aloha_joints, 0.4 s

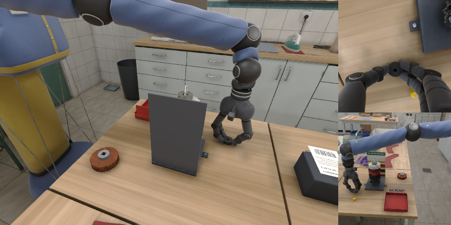R joints 88 2 -125 22 -73 31 -41, 1066 -187 23, 0 0 -100, -92 40 0, 25, tips 0 -25 176, 15 23 177, -15 22 178. Torso joints 699. Camera 951 -726 460, -18 82 -54, 98 22 1
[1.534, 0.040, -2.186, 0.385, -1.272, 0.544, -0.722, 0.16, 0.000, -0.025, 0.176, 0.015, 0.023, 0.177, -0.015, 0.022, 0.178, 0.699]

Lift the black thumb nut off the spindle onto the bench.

[1.535, 0.041, -2.182, 0.387, -1.271, 0.537, -0.724, 0.22, 0.000, -0.030, 0.176, 0.015, 0.027, 0.178, -0.015, 0.026, 0.178, 0.699]
